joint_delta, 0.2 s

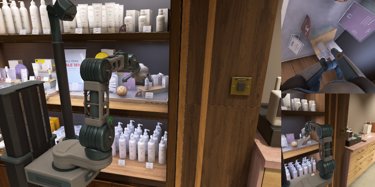R joints 3 -92 -1 98 5 27 1, 268 526 133, 10 82 -56, 7 55 83, 0, tips 0 23 145, 25 0 168, 0 34 167, -25 0 168. Torso joints 539. Camera 635 -639 421, -31 90 -30, 95 32 -2

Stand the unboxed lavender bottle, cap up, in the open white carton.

R500500501500500499500500t500503498i499500500m500497500r501500500
